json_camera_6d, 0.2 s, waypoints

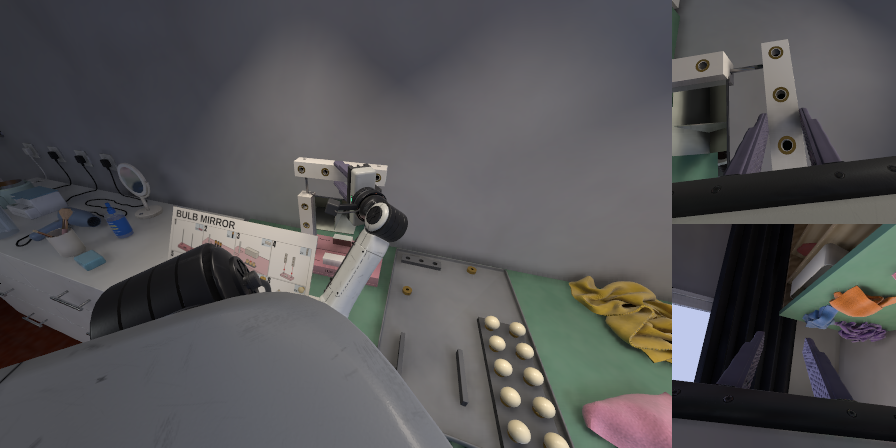R 545 376 34, 87 43 26, 2 -54 84, 56. L 9 -136 633, -32 -51 80, 0 -84 -54, 44. Base. Head 65 33. Camera 567, 0 -84 -55
{"right": {"position": [0.545, 0.376, 0.034], "rotation": [-0.501, 0.723, 0.476, 0.016, -0.542, 0.840], "gripper": 0.056}, "left": {"position": [0.009, -0.136, 0.633], "rotation": [-0.947, 0.175, -0.271, 0.000, -0.840, -0.543], "gripper": 0.044}, "base": [0.000, 0.000, 0.000], "head": [1.135, 0.577]}

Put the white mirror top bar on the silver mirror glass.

{"right": {"position": [0.545, 0.376, 0.033], "rotation": [-0.501, 0.723, 0.476, 0.016, -0.542, 0.840], "gripper": 0.056}, "left": {"position": [0.010, -0.130, 0.637], "rotation": [-0.947, 0.176, -0.270, 0.000, -0.839, -0.545], "gripper": 0.034}, "base": [0.000, 0.000, 0.000], "head": [1.133, 0.577]}
